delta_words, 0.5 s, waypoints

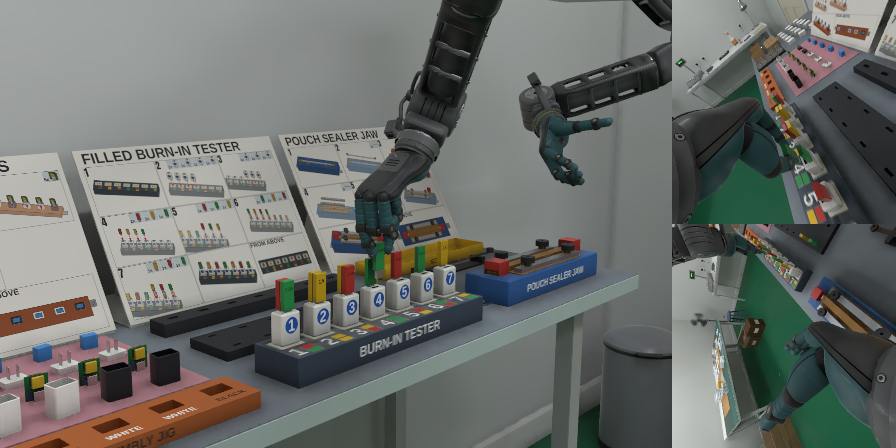R 451 134 1483, 58 -2 -81, -59 68 -43, 96, tips 15 -12 123, 21 106 124, 4 106 125, -13 107 122. L 61 247 1157, -1 100 0, 70 0 72, 5, tips 15 -32 124, 16 -60 125, 7 -45 62, -10 -43 56. Base. Camera 391, 0 18 98, 100 0 0

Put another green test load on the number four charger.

R left 1 near 1t500500500i500500500m500500500r500500500 L left 2 down 9 away 2 tipaway 1 ccw 1 tipleft 1 close 5t501487496i502512496m500500500r500500500 B500500500
